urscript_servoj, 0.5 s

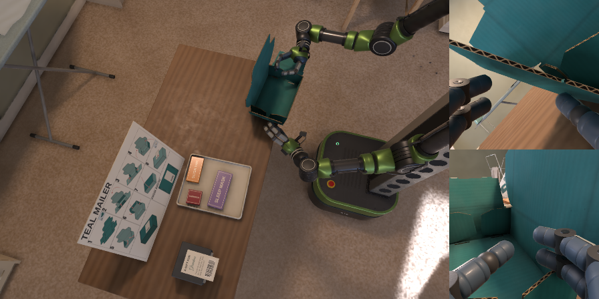R joints 11 18 59 81 -108 -18, 602 -88 84, 52 85 -2, 85 -52 9, 18, tips 0 -18 145, 12 17 147, -12 18 147. L joints 19 -3 82 73 -69 -56, 586 181 67, 85 -47 22, -14 -61 -78, 59, tips 0 38 146, 12 -38 147, -12 -38 147. Torso joints 631. Base. Camera 602 766 1197, 11 -36 -93, -96 -27 -1
servoj([0.2006, 0.3086, 1.0360, 1.4186, -1.8919, -0.3224]) # right
rq_move(218) # right
set_thumb([0.000, -0.018, 0.145]) # right
set_index([0.012, 0.017, 0.147]) # right
set_middle([-0.012, 0.018, 0.147]) # right
servoj([0.3236, -0.0610, 1.4386, 1.2777, -1.2096, -0.9816]) # left
rq_move(137) # left
set_thumb([0.000, 0.038, 0.146]) # left
set_index([0.012, -0.038, 0.147]) # left
set_middle([-0.012, -0.038, 0.147]) # left
set_torso([0.631])
set_base([0.000, 0.000, 0.0000])

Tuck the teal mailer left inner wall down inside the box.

servoj([0.1993, 0.3200, 0.9967, 1.4168, -1.8893, -0.3378]) # right
rq_move(213) # right
set_thumb([0.000, -0.019, 0.146]) # right
set_middle([-0.012, 0.021, 0.148]) # right
servoj([0.3158, 0.0625, 1.4302, 1.0412, -1.3774, -1.3751]) # left
rq_move(134) # left
set_thumb([0.000, 0.039, 0.145]) # left
set_middle([-0.012, -0.037, 0.147]) # left
set_base([0.000, 0.000, -0.0006])
